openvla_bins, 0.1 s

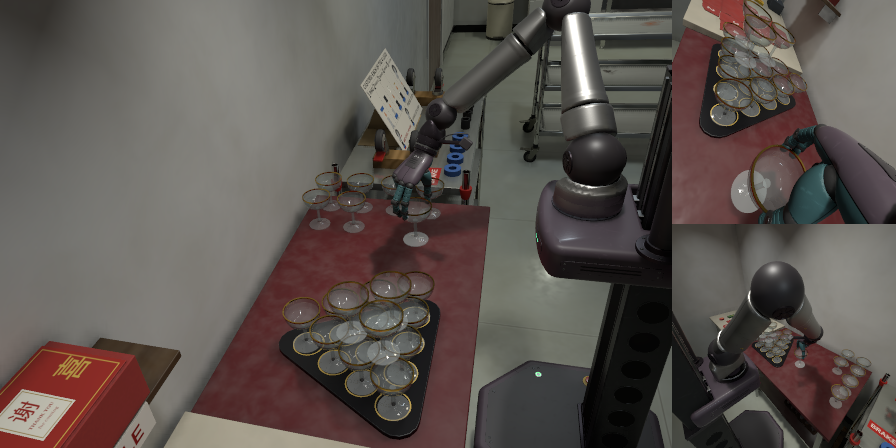R 200 -44 1404, 9 83 56, -76 42 -50, 75, tips 15 2 125, 24 92 126, 6 92 125, -10 42 56, -22 42 51. Base. Camera 960, -9 -83 -56

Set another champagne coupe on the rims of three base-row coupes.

117 134 113 128 133 131 161 128 128 128 128 128 128 128 128 128 128 128 128 128 128 128 128 128 128
